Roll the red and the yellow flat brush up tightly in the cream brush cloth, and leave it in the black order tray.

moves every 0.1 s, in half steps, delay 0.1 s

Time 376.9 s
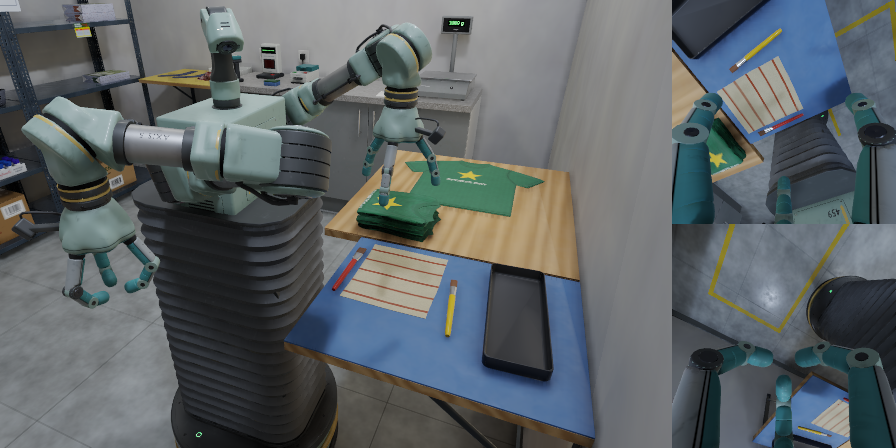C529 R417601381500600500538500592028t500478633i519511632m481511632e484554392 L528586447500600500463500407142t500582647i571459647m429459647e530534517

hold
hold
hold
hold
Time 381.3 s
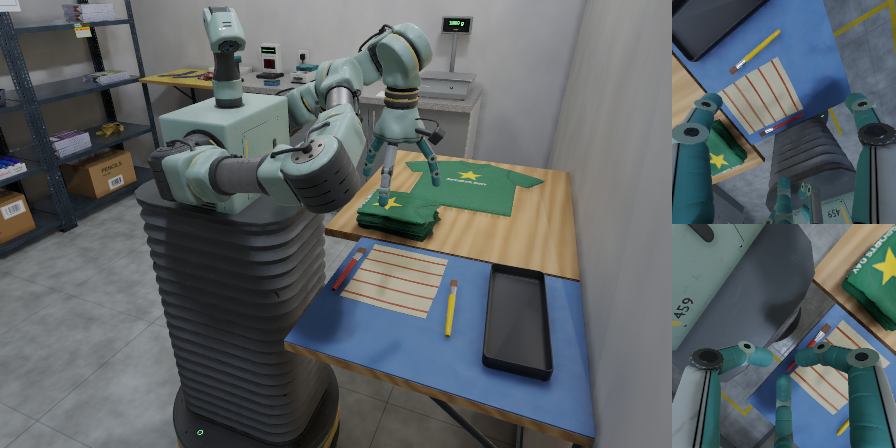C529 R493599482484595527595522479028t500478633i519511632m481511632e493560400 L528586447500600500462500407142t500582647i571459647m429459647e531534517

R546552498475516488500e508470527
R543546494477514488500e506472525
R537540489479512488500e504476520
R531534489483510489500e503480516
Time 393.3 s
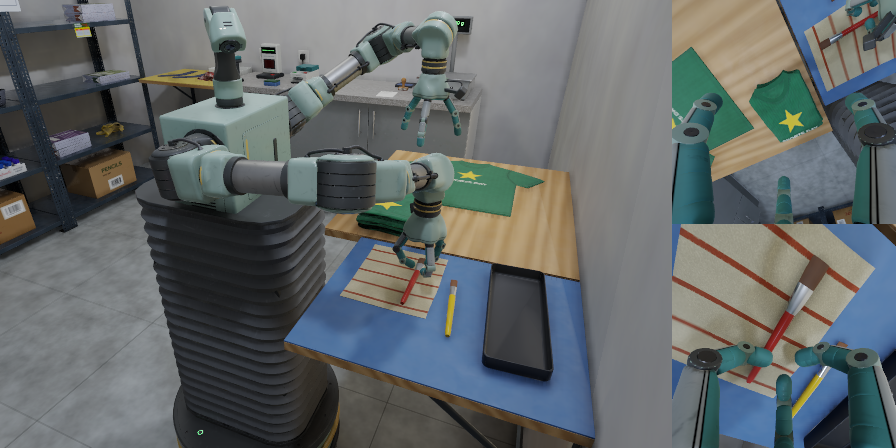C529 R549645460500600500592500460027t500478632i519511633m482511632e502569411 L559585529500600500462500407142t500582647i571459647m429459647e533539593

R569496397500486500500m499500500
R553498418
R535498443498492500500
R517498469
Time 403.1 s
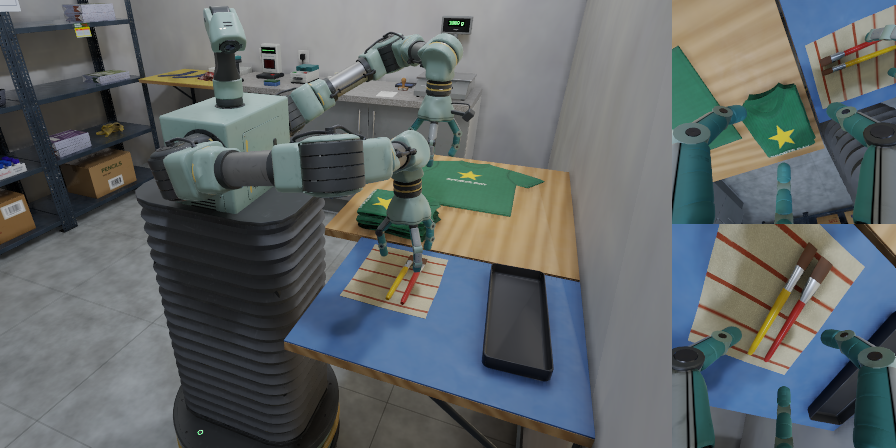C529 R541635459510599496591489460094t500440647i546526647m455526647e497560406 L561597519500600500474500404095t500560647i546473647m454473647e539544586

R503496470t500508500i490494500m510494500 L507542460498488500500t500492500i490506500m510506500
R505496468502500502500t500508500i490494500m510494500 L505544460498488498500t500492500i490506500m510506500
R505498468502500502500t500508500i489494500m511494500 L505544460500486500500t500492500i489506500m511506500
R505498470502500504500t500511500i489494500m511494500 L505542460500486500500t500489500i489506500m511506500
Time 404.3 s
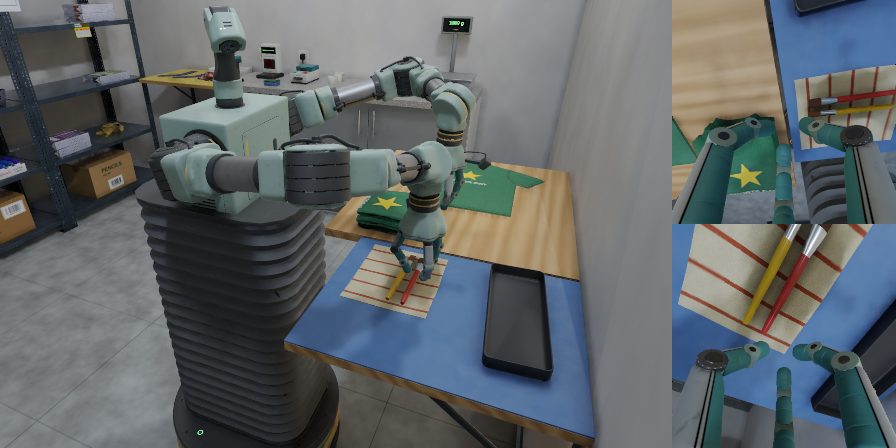C529 R544635443504600499591496460023t500475645i515508644m485508644e491561398 L566621498500600500497500400024t500526645i515491644m485491644e549557567

R505498470502500502500t500510498i493496497m507496497 L505544462500488500500t500490497i492505496m508505496
R505500470502500504500t500497501i504503502m496503502 L507542462498486500500t500502501i504498502m496498502
R504504472t500495502i508505503m492505503 L507544464500486498500t500505503i509495504m491495504
R504510474500500504500t500494503 L507548468500486498500
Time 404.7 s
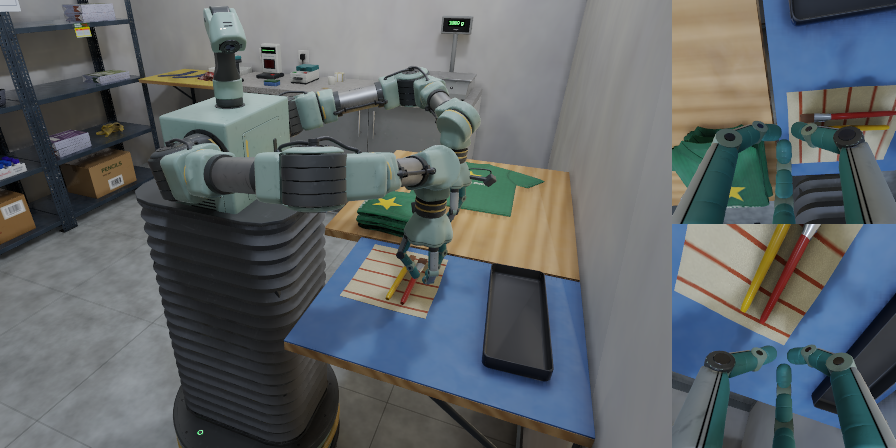C529 R545635438502600500591498460018t500480645i513508644m487508644e490561396 L568629491500600500505500400017t500520644i513493644m487493644e551562561

R502518480 L504550474
R501526484i502501501m498501501 L502552480
R499534492 L501548488498498500500
R498536496 L499544494
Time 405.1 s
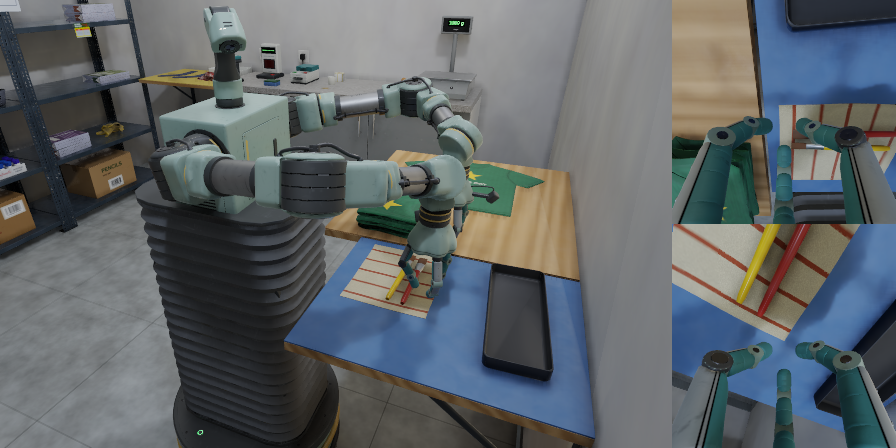C529 R546639435500600500591500460032t500476647i521512646m480512646e490563395 L569638487500600500510500401032t500524647i521488647m479488647e553568555

R498530500 L498532500
R498520500 L498520500
R498510500 L498510502
R498506502 L498506502
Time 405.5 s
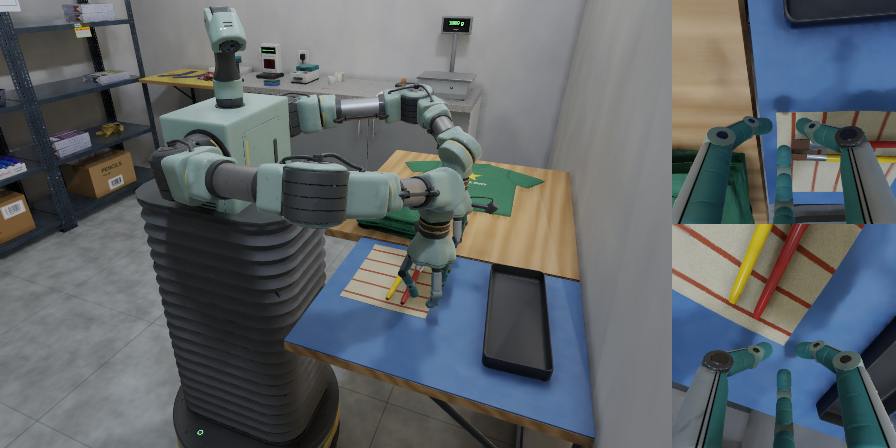C529 R546644434500600500591500460032t500476647i521512647m479512647e490567395 L569644486500600500511500401032t500524647i521488647m479488647e553572554

hold
R498500502
hold
hold
L496496500
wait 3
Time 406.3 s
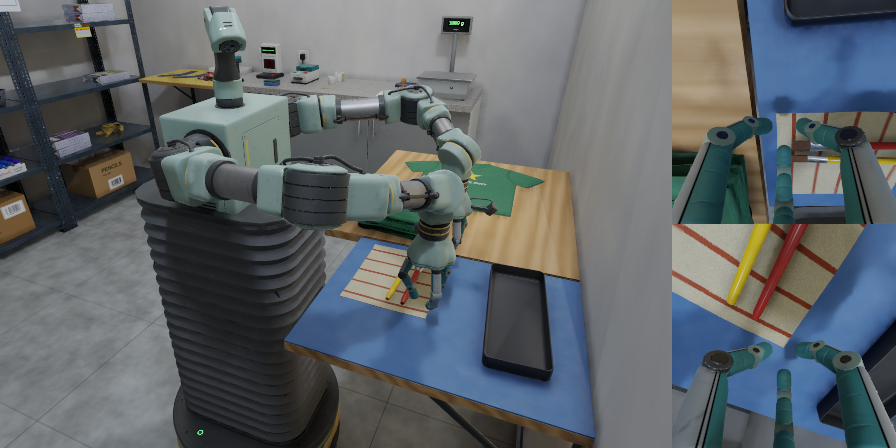C529 R546645434500600500591500460032t500476647i521512647m479512647e491568395 L569645486500600500511500401032t500524647i521488647m479488647e553573554

R496518502 L498518500
R496536502502500500500 L500538500
R496546500 L500548502
R498538498 L498542502
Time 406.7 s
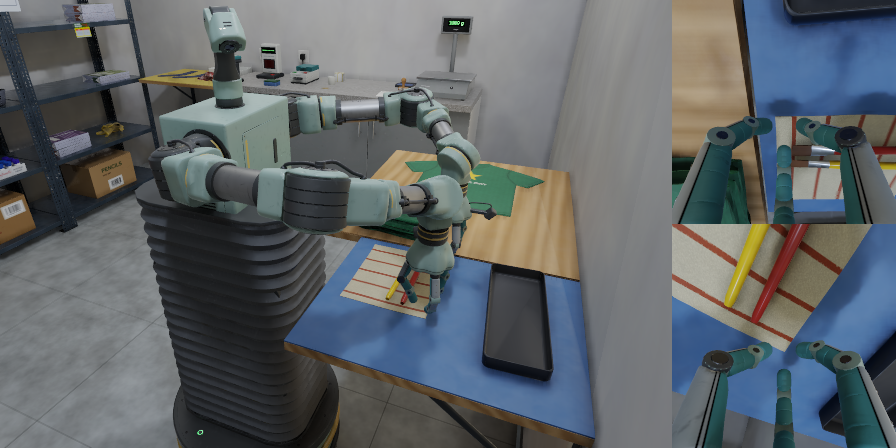C529 R546649435500600500591500460032t500476647i521512647m479512647e491570395 L569649486500600500511499401032t500524647i521488647m479488647e553575554

R498530500 L498532500
R498524500 L496526500
R498516502 L498516502
L498508502
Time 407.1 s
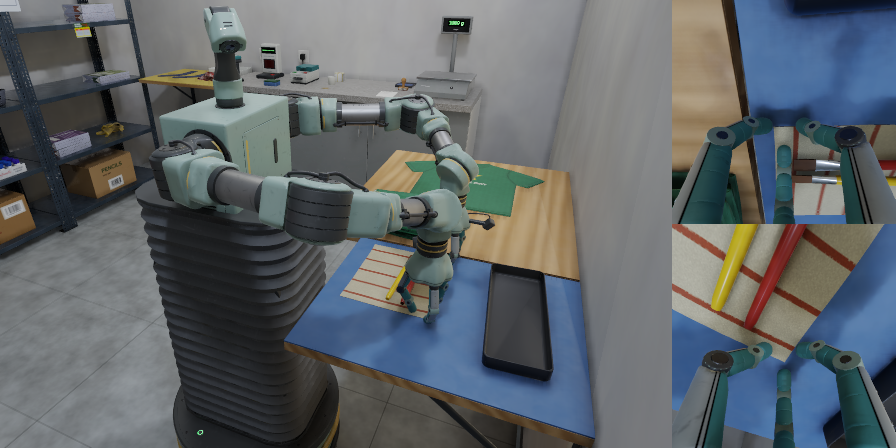C529 R546655434500600500591500460032t500476647i521512647m479512647e491574395 L569655486500600500511500401032t500524647i521488647m479488646e554579554

hold
Rt500504500i496498500m504498500 L500504502502500500500t500495500i496502500m503501501
Rt500505500i496497500m504497500 Lt500494500m504502501
Ri495497500m504497500 Lt500494500i495502500
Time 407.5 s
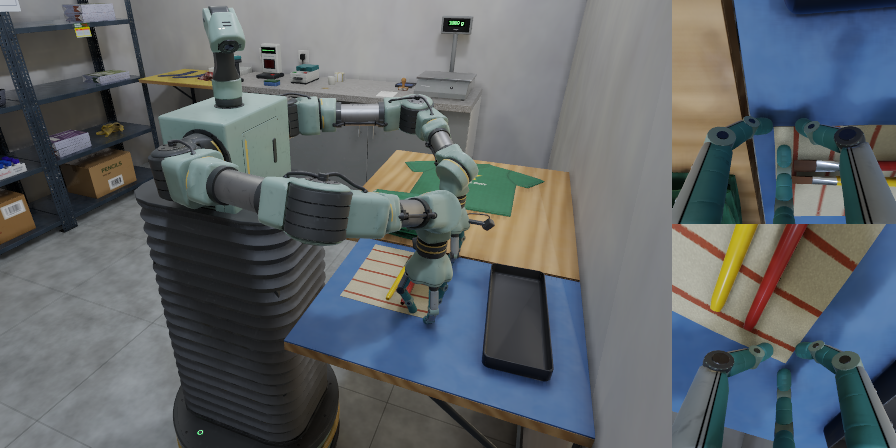C529 R546655434500600501591500460028t500478646i519511647m481511647e491574395 L569655486500600500511500401029t500522647i520489647m481489646e554579553

Rt500504500i495497500m504497500 L498506502t500494500i495502500m504502500
Rt500504500i495497500m504498500 Lt500494500i495502500m504502500
Rt500504500i495497500m504498500 Lt500494500i496503500m504502500
Rt500504500i495497500m504498500 Lt500494500i496503500
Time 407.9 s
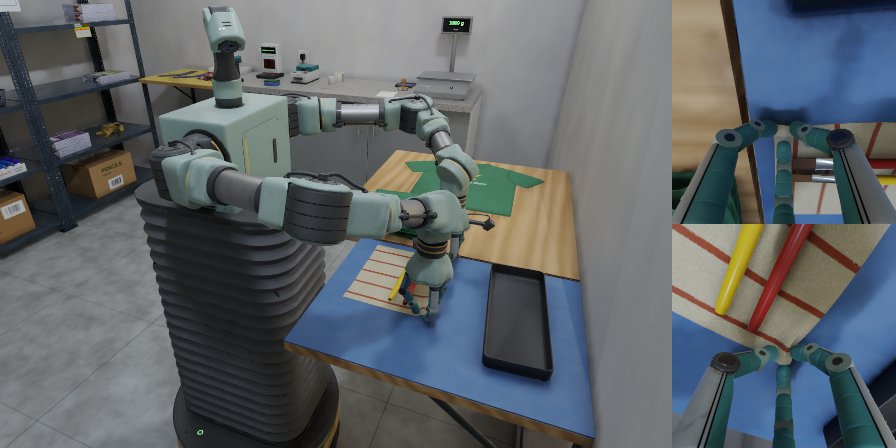C529 R546655434500600501591500460016t500484646i514508647m485508647e492574395 L569655486500600500511500401016t500515647i514491647m486492646e554579553

Rt500504501i495497500m504498500 Lt500494500i496503500m503502501
Rt500504501i495497500m504498500 Lt500495500i496503500m503502501
Rt500504500i495497500m504498500 Lt500495500i495503500m504502500
Rt500505500i495497500m504498500 Lt500495500i495503500m504502500
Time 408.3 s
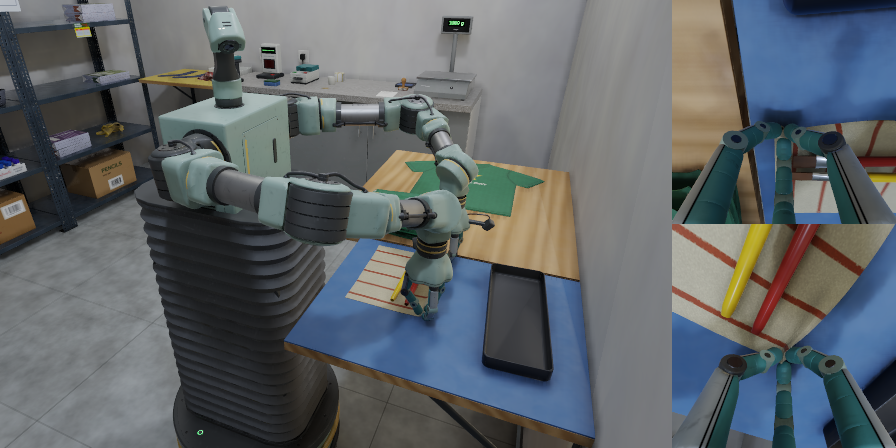C529 R546655434500600501591500460005t500490646i509505647m490506647e492574395 L569655486500600500511500401004t500508647i510495647m490494646e554579553

R498504500t500505500i495497500m505498500 Lt500495500i495502500m504502500
Rt500501500i496498500m505497500 Lt500494499i494503499m504503500
Rt500500499i499499499m506497499 Lt500498499i493504499m505504500
Rm507496499 Lt500494497i494504497m505503497
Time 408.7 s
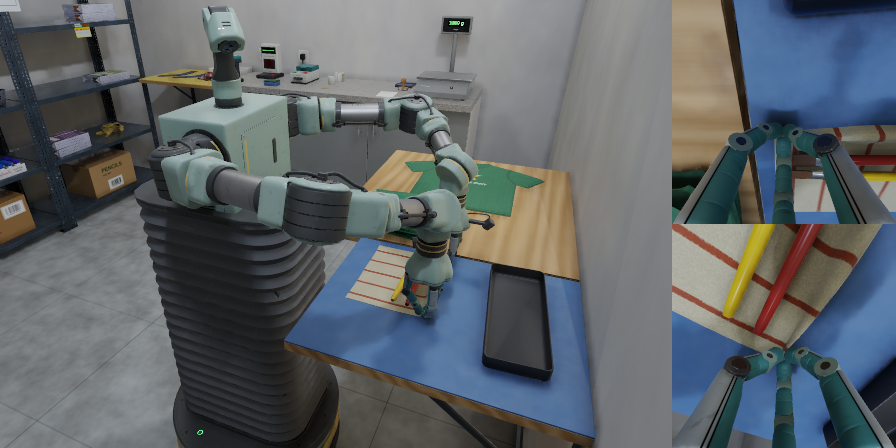C529 R546654435500600501591500460002t500491648i507504648m492505648e491574395 L569654486501600500511500401002t500507648i508495648m491494648e554579553

Rm507496499 Lt500490495i489506494m510506494
Rt500505498i493497497m506497497 Lt500486493i486507491m513507492
Rt500509496i489494494m509495493 L498508502t500487494
Rt500511495i487493493m511494492
hold
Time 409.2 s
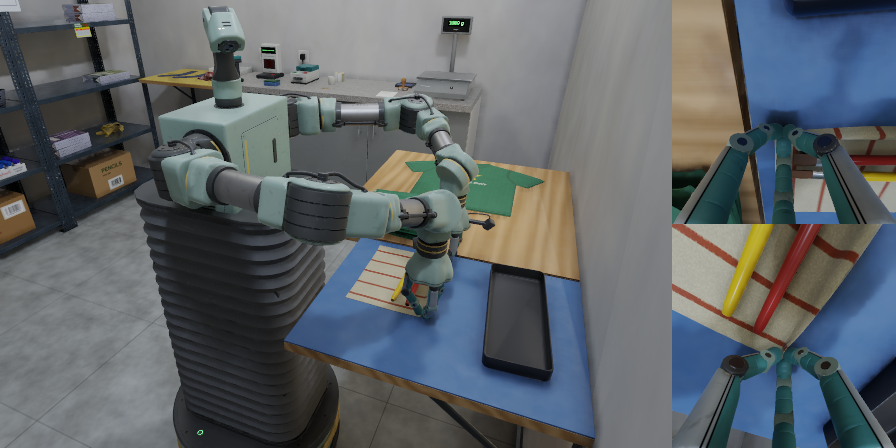C529 R546655434500600500591500459000t500490647i506504647m495504647e491574395 L569654486501600500511500401001t500506648i507495648m491494648e554579553

hold
R494488503 L492492505
R485472507 L485476509
R471456512 L471460516
R456450518 L456450520
R442460523 L442458525
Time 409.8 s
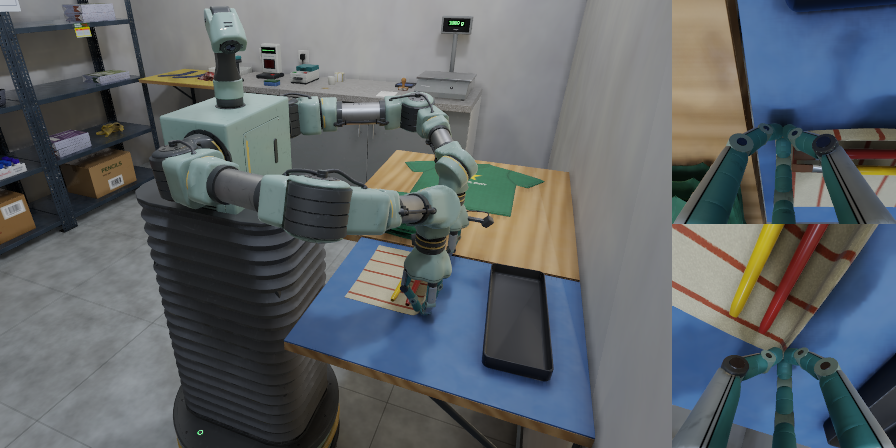C529 R545652435500600501591500460000t500490647i506504648m495504647e490572394 L568652487500600500511500401001t500506648i507495648m491494648e554577555

R433476528 L435474529
R435498529 L435498529
R440516525 L442516527
R452526522 L452526520
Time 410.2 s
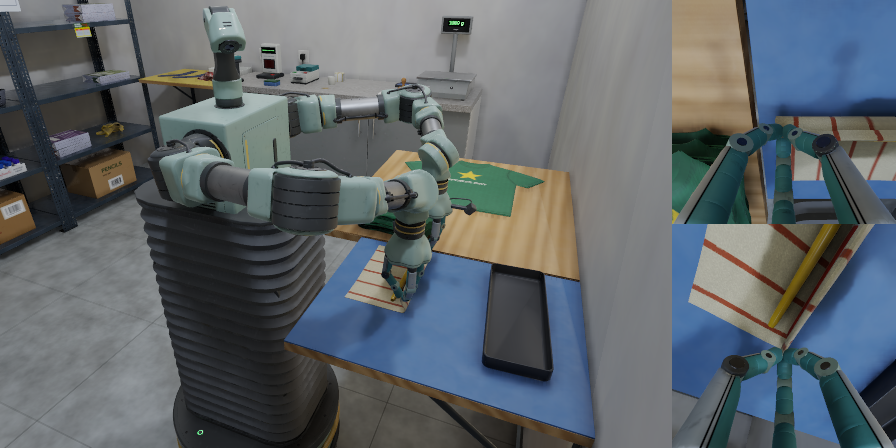C529 R534647440500600500591500460000t500490647i506504648m495504647e487568391 L557647492501600500511500401001t500506648i507495648m491494648e553574560

R463528515 L463528515i487508492
R477520508t500506497i493495495m506496495 L477520510t500494496i492506494m508506495
Rt500499499i501500498m498500498 Lt500503498i500501497m501501498
Rt500495499i507504499m492504499 Lt500509498i506498498m496498498
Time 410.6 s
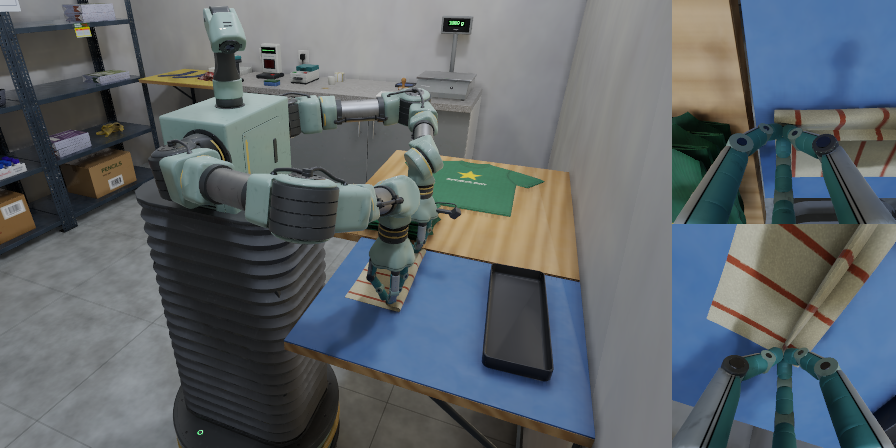C529 R528651443500600500591500460000t500490647i506504648m495504647e486571389 L551651495500600500511500401001t500506648i507495648m491494648e553577563

R498498502t500494500i508504500m491504500 Lt500509499i507496499m495497499
Rt500495500 L498498500t500508500i507496500m494497500
Rt500498500i503502500 Lt500503500i503498500m497498500
Lm499500500
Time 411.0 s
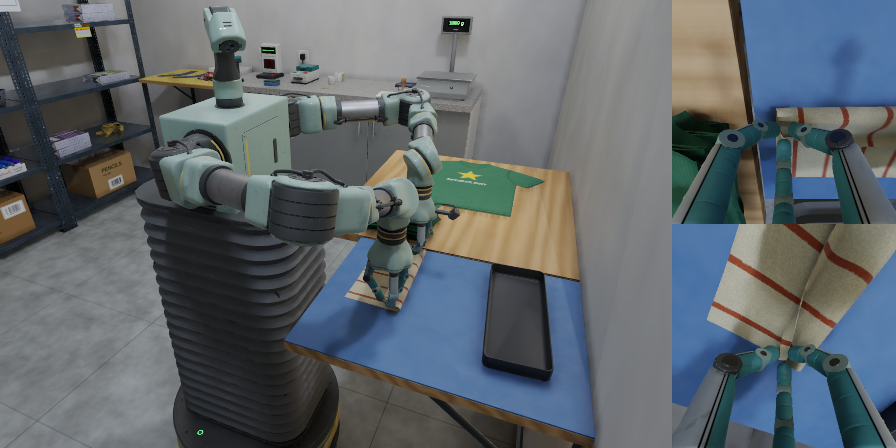C529 R527652443500600500591500460015t500484647i513508647m487508646e486571389 L550652495500600500511500401014t500515647i513493646m487492646e553577563

hold
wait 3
L498498502
hold
hold
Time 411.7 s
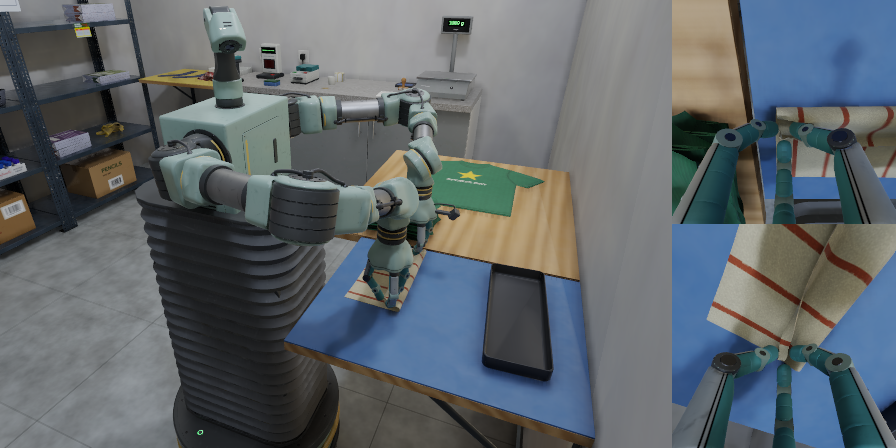C529 R527652443500600500591500460017t500484646i514508646m486508647e486571389 L550652495500600500511500401016t500516646i514492646m486492646e553577563

R486482505 L485482507
R473466510500502500500 L475466512500498500500
R465462515500510500500 L467462515500488500500
R465470515500522500500t500495500i504502500m496502500 L465470515500478500500t500505500i504497500m496497500
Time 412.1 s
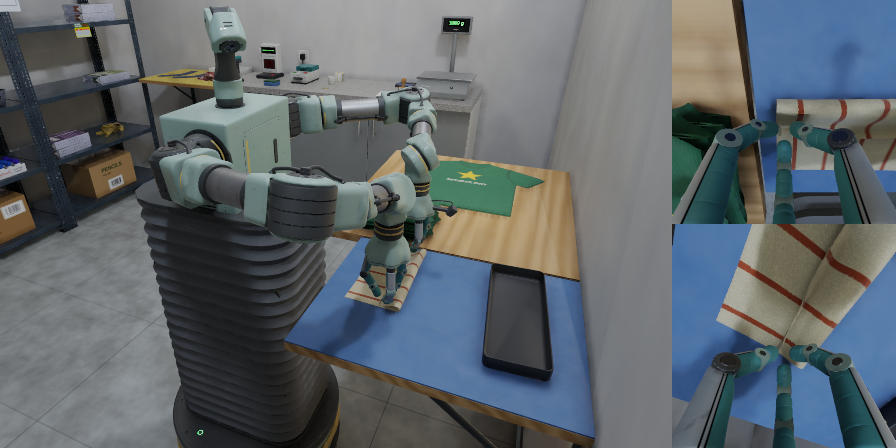C529 R525649444500600501591500459017t500484646i514508646m486508647e486569389 L548649496500600500511500401016t500516646i514492646m486492646e553576564

R469482513500534500500t500492500i507504500m493504500 L467482513500466500500t500508500i507496500m493496500
R473490512500540500500m494503500 L471490512500460500500
R473494512500544500500 L473494512500456500500
R471496512500544500500 L473496512500456500500
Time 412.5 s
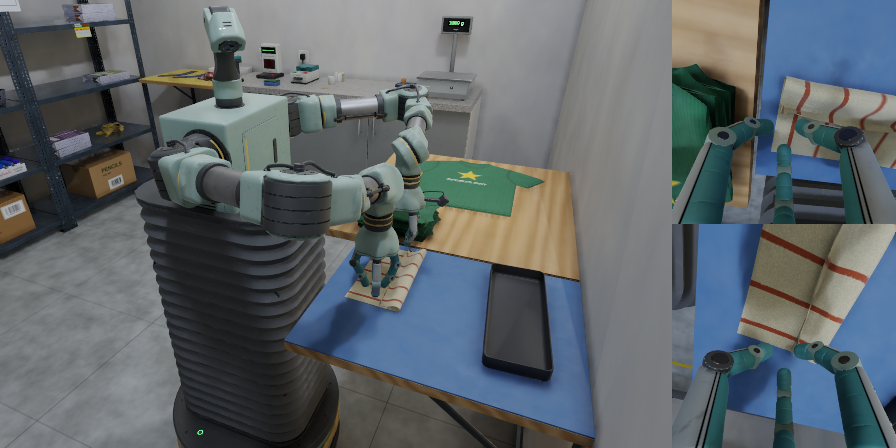C529 R520646446500600500582500442030t500477646i520511646m480511647e484568388 L543646498500600500531500405030t500523646i520489646m480489646e553575566

R471494512500546500500 L473496512500456500500
R471496512500544500500 L471496512500456500500
R471496512500546500500 L471494512500454500500
R473496512500544500500 L473496512500454500500
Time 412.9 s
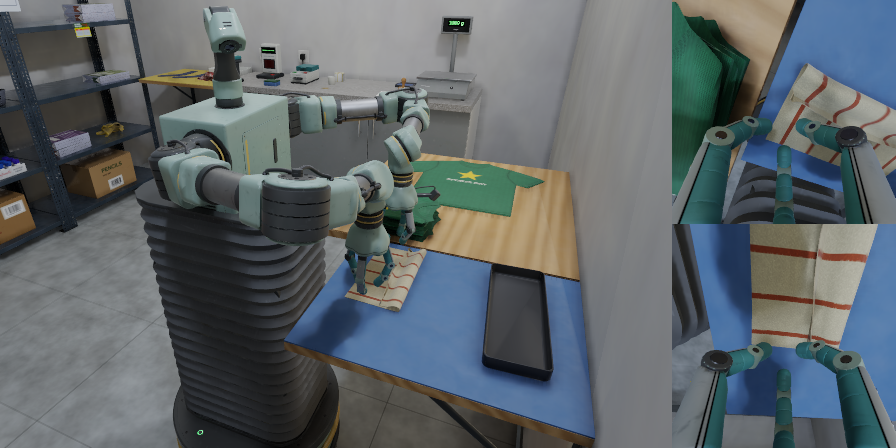C529 R515646448500600500563500422032t500476646i521512646m479512647e484569387 L538646500500600500555500416032t500524646i521488646m479488646e552577568

R473496512500546500500e500518498 L473496512500454500500
R473496512500544500500e500520498 L473496512500456500500
R471496514500544500500 L473496512500456500500
R473496512500544500500 L471496512500456500500
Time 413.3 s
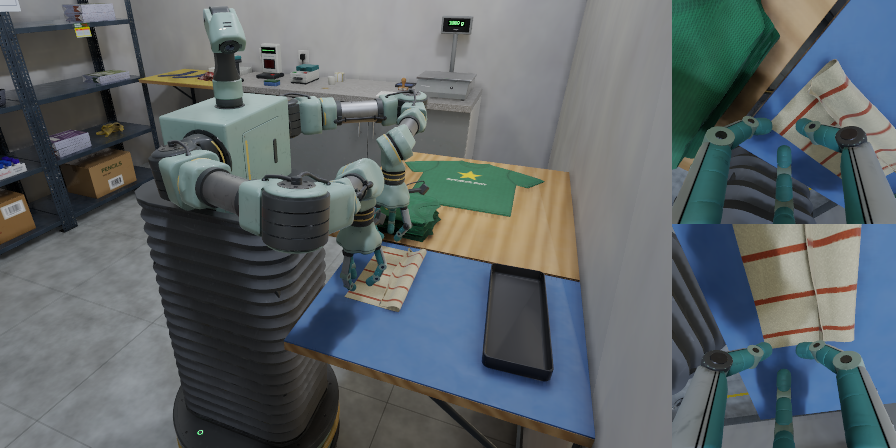C529 R511645450501600500540500408032t500476646i521512646m479512647e484572387 L534645502500600500575500434032t500524646i521488646m479488646e552579569

R473496512500544500500 L473496512500458500500
R477496510500540500500 L475496510500462500500
R481496506500528500500 L483496509500472500500
L488496505500484500500
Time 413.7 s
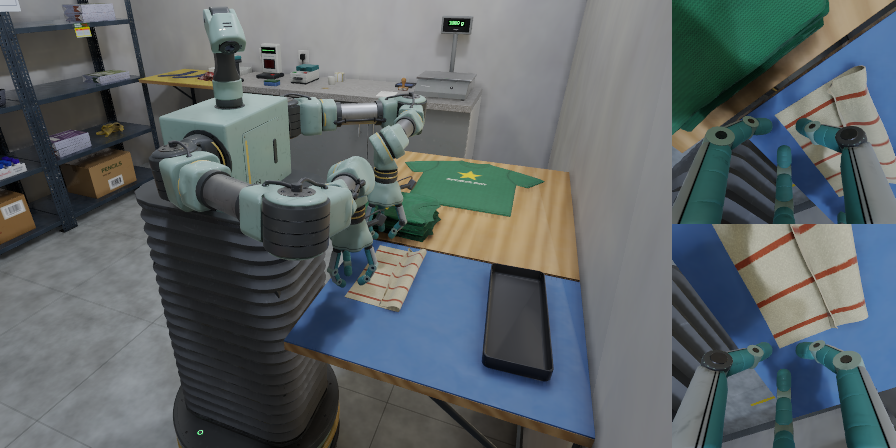C529 R507645452500600500516500401032t500476646i521512646m479512647e484574387 L530645504500600500589499455032t500524646i521488646m479488646e552582570

R494498503500506500500
R496498502 L496498500500498500500
hold
L498498500
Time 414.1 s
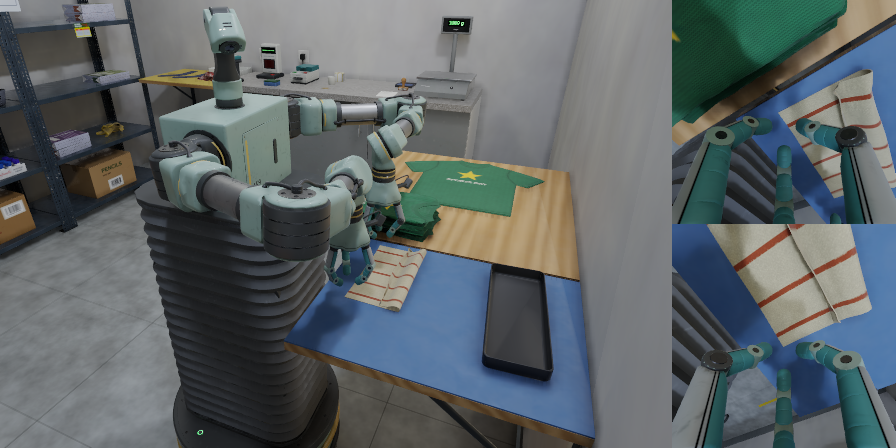C529 R506645452500600500511500401032t500476646i521512646m479512647e484575387 L529645505500600500591500459032t500524646i521488646m479488646e552582570

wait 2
R500520502500502500500 L502518500500502500500
R502540502500504500500 L506538499
R502548502 L506546499500504500500
R500540502500504500500 L504540498
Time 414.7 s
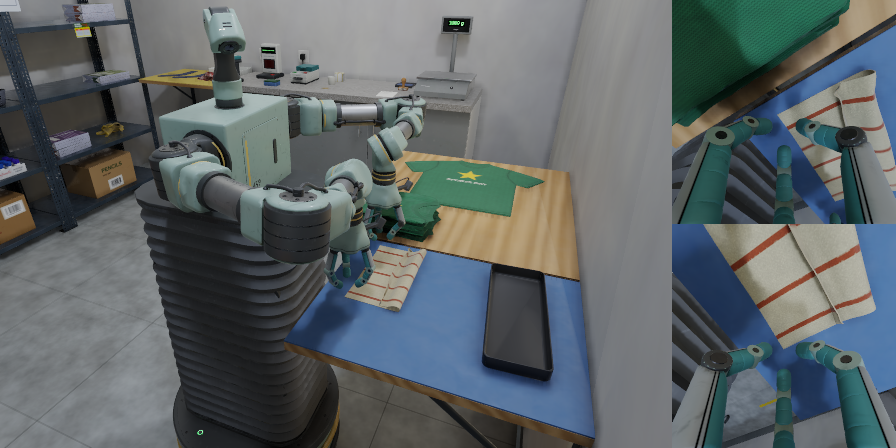C529 R506648452500600500510500401032t500476646i521512646m479512647e484577387 L530648504500600500591500459032t500524646i521488646m479488646e552584570

R498530500 L502530500500502500500
R498526502 L498526502
R498516500 L498516502
L498508500
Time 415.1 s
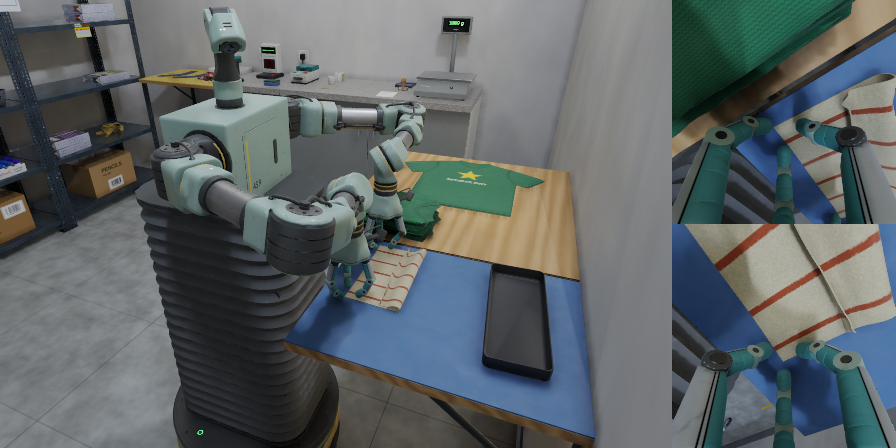C529 R506654452500600500508500400032t500476646i521512646m479512647e485582387 L530654504500600500590500457032t500524646i521488646m479488646e552588570

R498504500 Lm501500500
Rt500504500i498498501m503498500 Lt500497499i495502498m505503498
Rm504498500 Lt500494498i491505497m509505497
Rt500504500i497498500 Lt500494498
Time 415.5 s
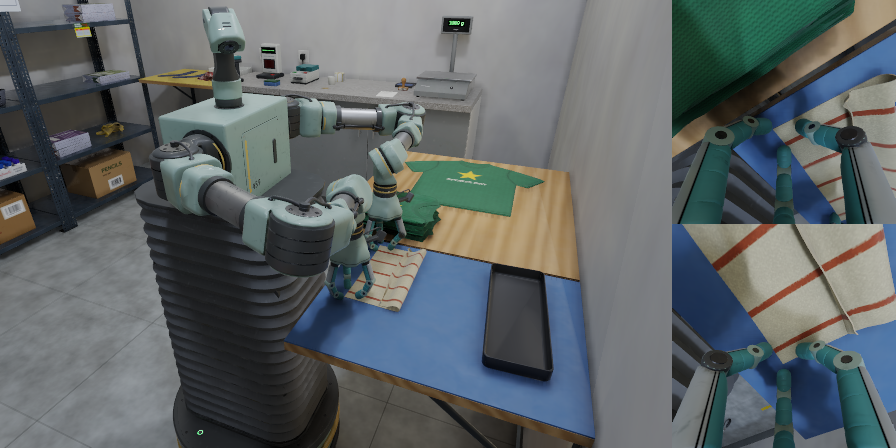C529 R506655452500600500508500400031t500477646i520512646m480512646e485582387 L530655504501600500591499458030t500523646i520488646m480489646e552589570

Rt500504500i497498500m504498500 Lt500496499i494504498m506503498
Rt500504500m504498500 Lt500497500i496502499m504502499
Rt500504501i497498501
Rt500504500m503498500 Lt500498500i498501499m503502499
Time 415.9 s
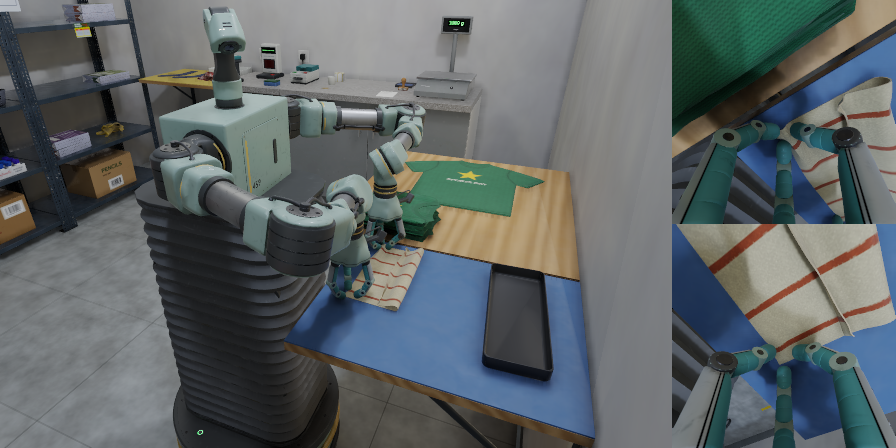C529 R506655453500600500508500400021t500482646i516510646m484509646e485582387 L531655504500600500591500457013t500516643i512493643m488493643e552589570

Rt500505500i497498501m503498500 Lt500498500i498501499
Rt500505500i497498501m504498501
Rt500505500i497498500m504498500 Li498501500m502501500
Rt500505500i497498500m504498500 Lt500499501i498501500
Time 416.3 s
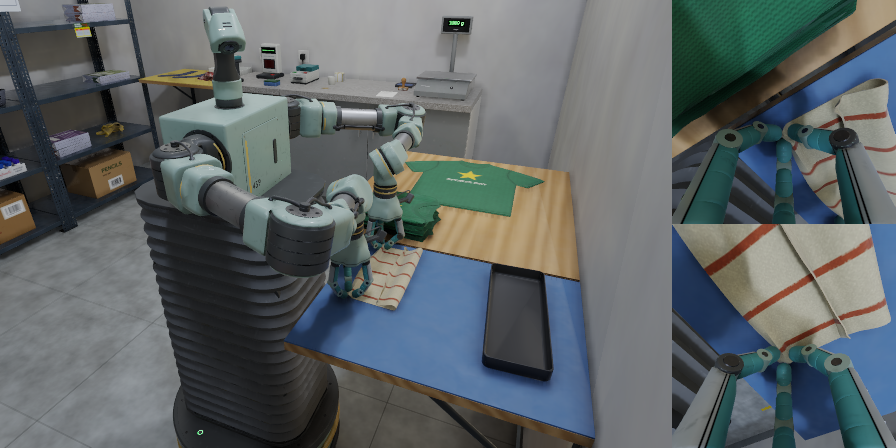C529 R506655453501600500508500400011t500487646i512507646m488507646e485582387 L531655504500600500590500457007t500513643i510494642m491495642e552589570

Rt500505500i497498500m504498500
Rt500504500i497498501m504498500 Lt500499501i498501500m502501500
Rt500504500i497498501m504498500 Lt500498500i498501500
Rt500505500i496498500m505497500 Lm502501499
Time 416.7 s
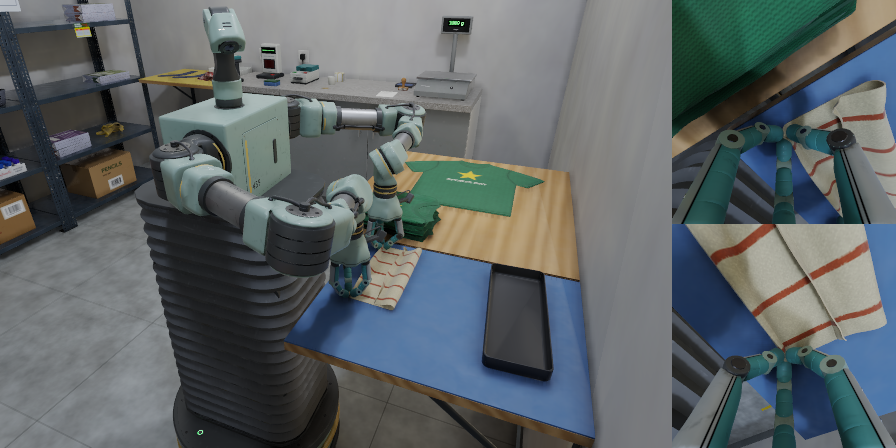C529 R506655453500600500508500400003t500492647i509505646m492505647e485582387 L530655504500600500590500457004t500512643i508495642m492495643e552589570

Ri500500499 Lt500498500i498502499m503502499
Rt500503499i498499499m503498499 Li498502499
Rt500507496i492495496m508495495
Rt500510494i487493494m512493493 Lt500498500i497502499
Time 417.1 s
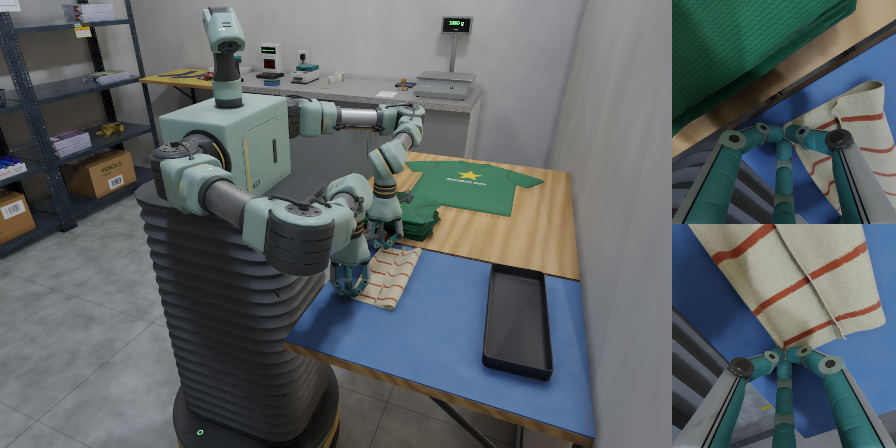C529 R506654453500600500508500400003t500493648i510506647m492505648e485582387 L530655504500600500590500457002t500510644i507495643m492496643e552589570

Rt500511494i487493493m513492492 Lm504502498
hold
Lt500497499
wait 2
R502490496 L502484498
R511476493 L510470495
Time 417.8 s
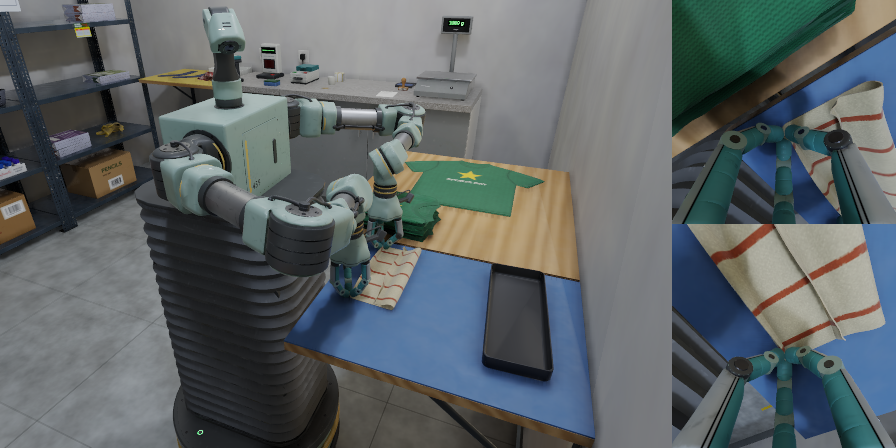C529 R506655453500600500508500400001t500493648i509505647m493505647e485582387 L531655504500600500590500457002t500510644i507495643m493495644e552589570

R525460486 L525456486i497503498m504503498
R538452481 L538452481
R542454479 L542456479i496503498
R540462481 L540462481
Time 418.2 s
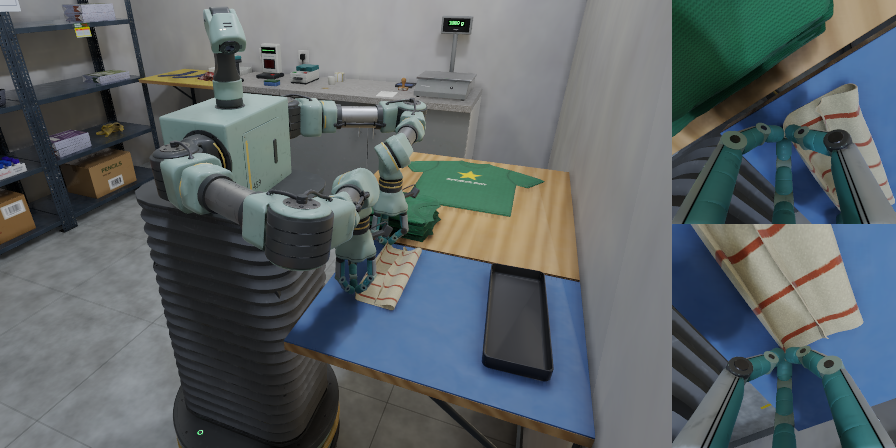C529 R510650451500600500508500400001t500493648i509505647m493505647e484578387 L534650502500600500590500457002t500510644i507495643m493495644e552585570

R527476486 L527474488
Lm505503498
hold
hold
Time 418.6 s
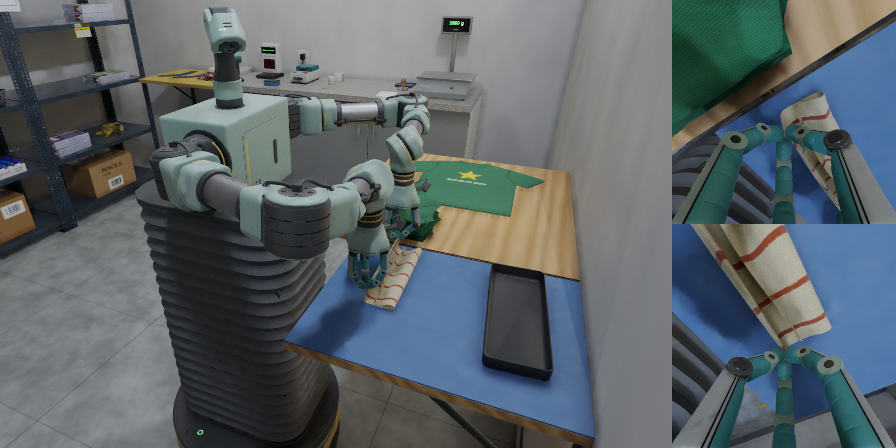C529 R516645448500600500508500400001t500493648i509505647m493505647e484574387 L540645500500600500591500458002t500510644i507495643m492496644e552581568

Lt500496499
hold
hold
Lt500496498i496503498m505503497
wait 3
R525484488 L525484486
R555472472 L555474472
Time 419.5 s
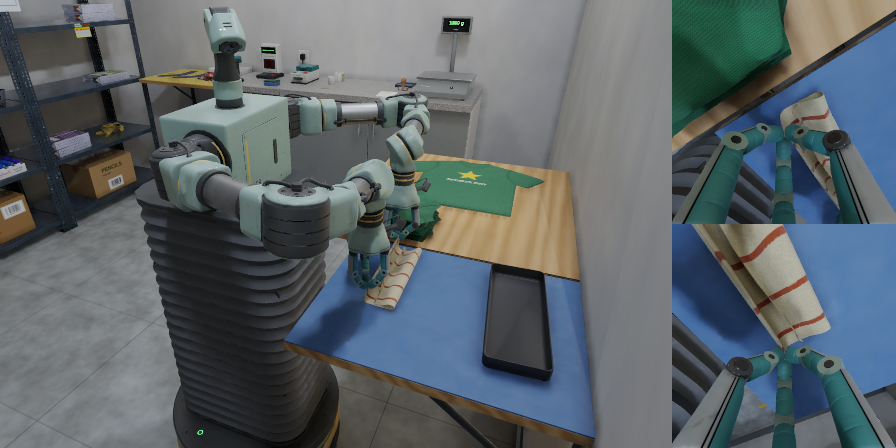C529 R516645448500600500508500400001t500493648i509505647m493505647e484574387 L540645500500600500590500457002t500510645i507495644m493495644e552581568

R580476459 L580478459
R586496451 L586496453
R580516451 L582516453
R572528454 L572526456
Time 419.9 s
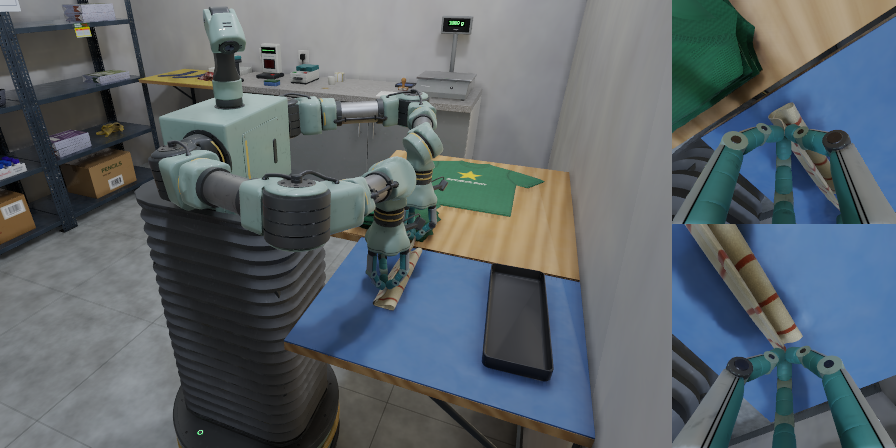C529 R527642442500600500508500400001t500493648i509505647m493505647e484572388 L551642494499600500591501457001t500510645i507495644m493495644e553579564

R557534463 L557534463
R545538470 L545538470
R534540475 L536540475
R530536478m512492493 L530536478
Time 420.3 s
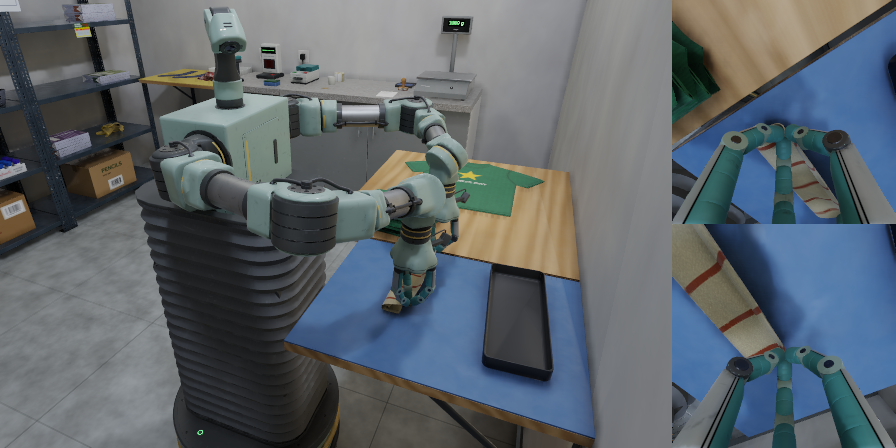C529 R539648435500600500508500400001t500493648i509505647m493505647e487575389 L563648487499600500591501458002t500510645i507495644m493495644e554581556

R519524486t500506496i492496495m507495495 L519524488t500499499i499502499m502502498
R509510493t500497498i500500498m499500498 L508510495t500503501i504499502m497499501
Rt500491499i505504500m493503499 Lt500507502i508496503m493496502
Rt500491499i506505500m492504499 Lt500507502i508496503m492496503
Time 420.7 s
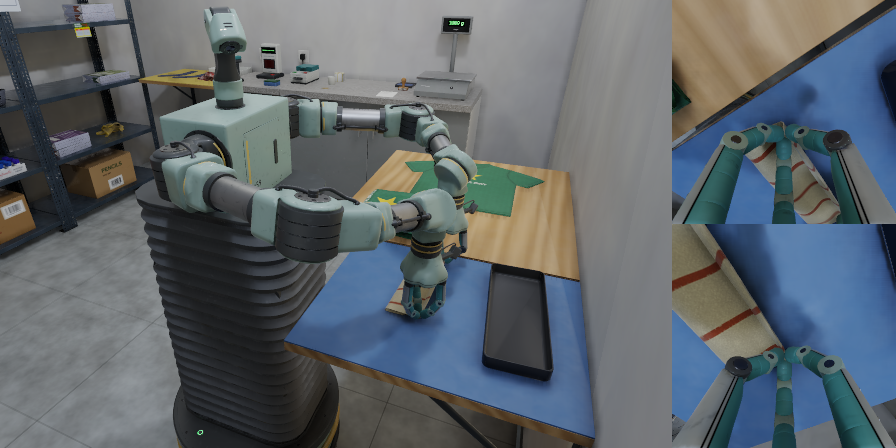C529 R543653432500600500508500400002t500491647i509504646m493504647e488578390 L567653484500600500590501457003t500511645i507495644m492496644e554584552

Ri506504501m493504501 Lm494497502
Ri503502500 L498498500t500502500
L498498500m499499500
hold
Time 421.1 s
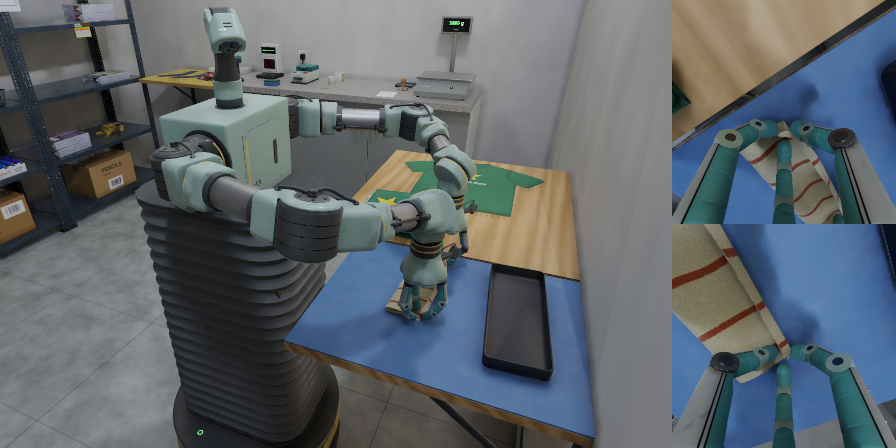C529 R543653432500600500508500400018t500483646i515509647m485508647e488578390 L567653484500600500591500457018t500518647i515492647m485492647e554585552

hold
R502476500t500497500i502501500m498501499 L502474498t500502500i502498500m498499500
R504456498500498500500t500495500i504502500m496502499 L504456498500502500500t500504500i504498500m496498500
R498448502500486500500t500488500i511506500m489507500 L496448502502512498500t500512500i511494500m489494500
R483458509498474502500t500481500i517510500m483510500 L483458509504526498500t500519500i517490500m483490500
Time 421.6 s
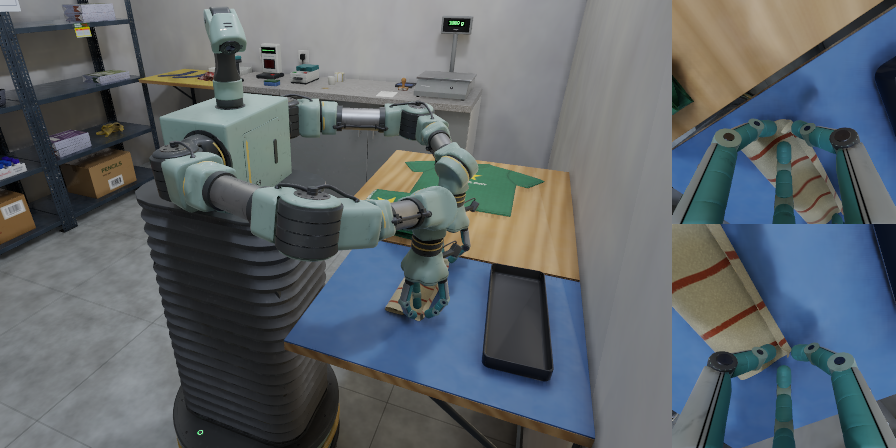C529 R543651432500600500508500400022t500480646i516510646m484509646e488576390 L568650483500600500590500457022t500519646i516490647m484491647e554583552

R469474515496464504500t500482500i517510500m483510500 L469474513504536498500t500519500i517490500m483490500
R462484519496458504500 L460484517506544501500t500512500
R458490521496454504500m494503500 L456490520506546501500
R456490520496454504500i502501500 L456490520506546499500m498499500
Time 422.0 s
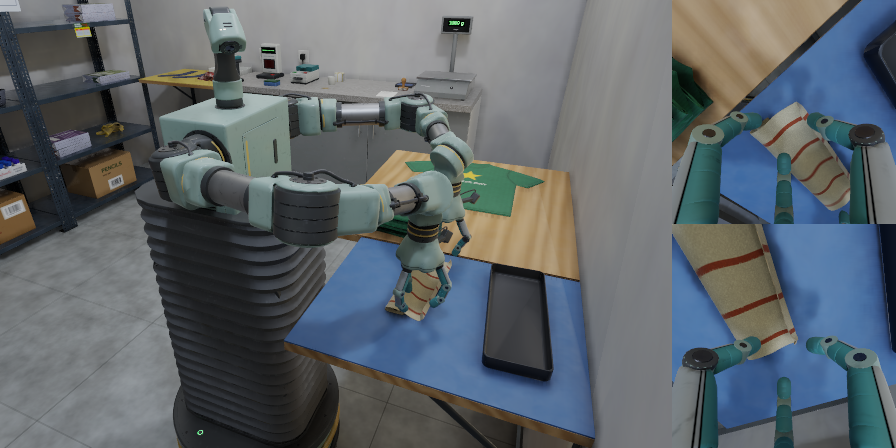C529 R539645433499600498527499404062t500460646i533519646m467519646e487571390 L564645485501600502581501441062t500540647i534481647m466481647e554578553

R458492521496456504500 L458492519506542499500
R462492517496462504500 L463492515506538499500
R475494512496474504500 L473494512504526500500
R485496507498484502500 L483496507502516500500
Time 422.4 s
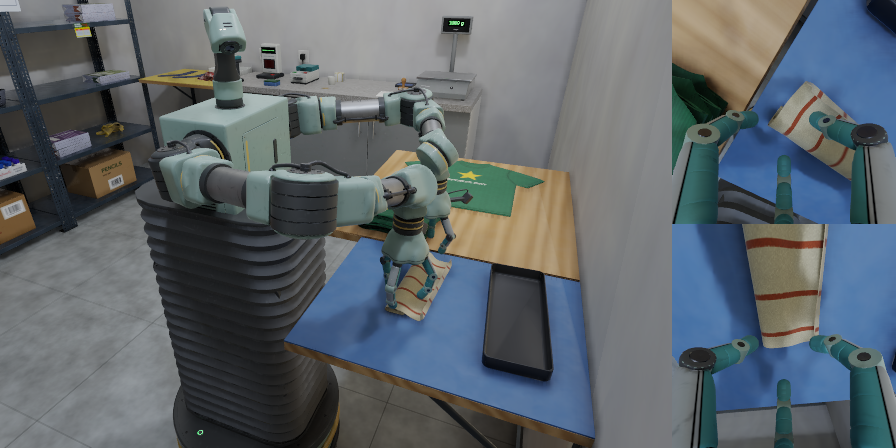C529 R533644436498600496549497413066t500459646i535521646m465520646e486568390 L558644488503600505565502424066t500541647i536479647m464480647e553574555

R492498505 L492498503
L496498502
hold
hold
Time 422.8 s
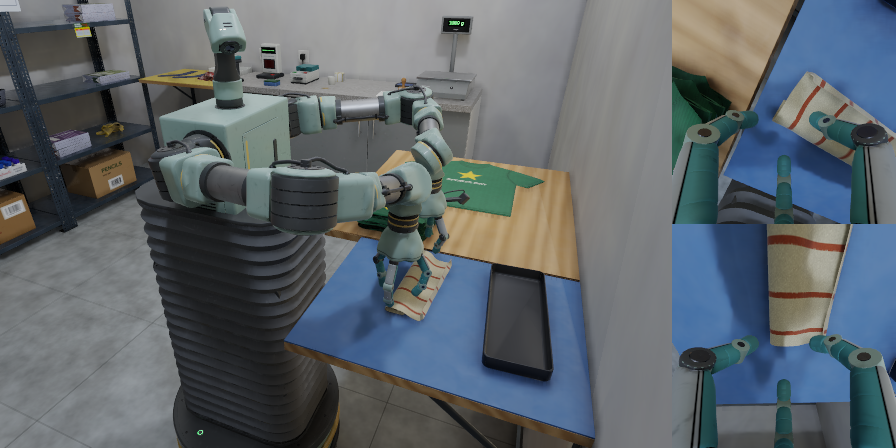C529 R531644438497600494557497418066t500459646i535521646m465520646e487567391 L555644489503600506557503418066t500541647i536479647m464480647e553574555

R499514506500506500500 L510516501500506500500
R501532510500510500500 L520532502500512500500
R501544512500510500500 L520544502500512500500
R501542508500508500500 L514542501500508500500
R500536504 L504536500
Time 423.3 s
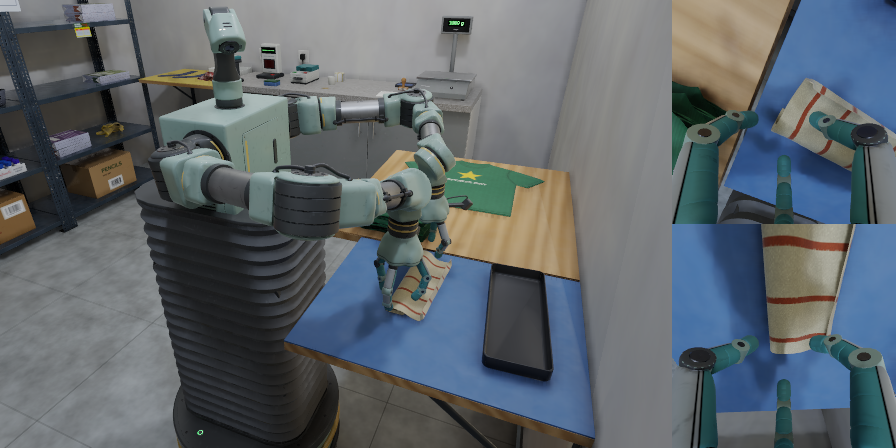C529 R531648439497600494554497416066t500459646i535521646m465520646e488570391 L558648489503600506553504415066t500541647i536479647m464480647e554576555

R498530502 L500532500
R496520502 L498520500
hold
hold
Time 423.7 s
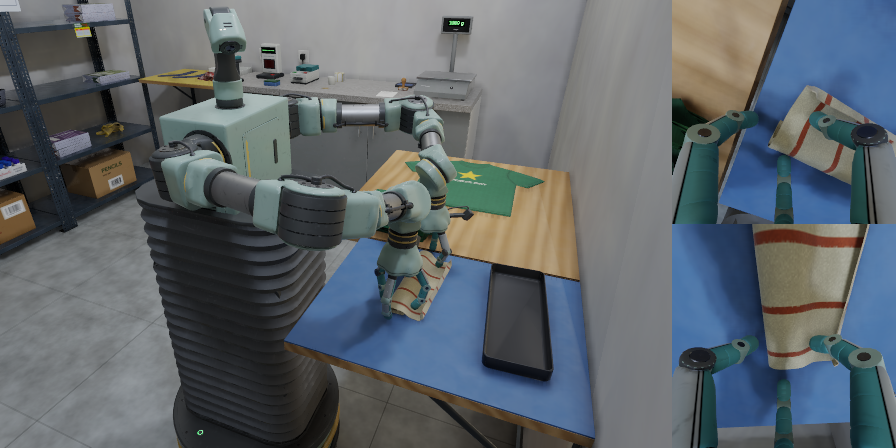C529 R531654439497600494552497415066t500459646i535521646m465520646e489575392 L558654489503600506552504415066t500541646i536479647m465479647e554580554

R498500500t500504500i497498500m503498500 L498502502t500496500i496502500m503502500
Ri496498500m504498500 Lt500495500i495503500m504503500
Rt500504500
Rt500504500i496498500m504498500 Lt500495500i495503500m504503500
